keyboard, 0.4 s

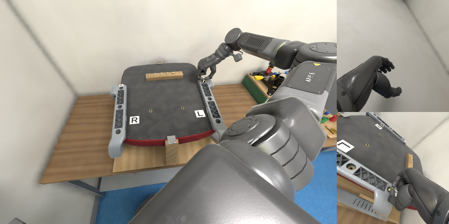R 186 430 579, 0 100 0, -100 0 -4, 0, tips 18 35 106, 19 56 108, 6 44 64, -10 42 57, -22 41 52. L -513 356 66, -59 29 75, 37 93 -6, 60, tips 15 -9 124, 21 -84 125, 4 -84 125, -13 -85 121, -28 -87 109. Base. Head -43 50. Camera 709, 0 77 64, 100 0 0

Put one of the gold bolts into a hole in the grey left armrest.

R> d1 f5 L> x1
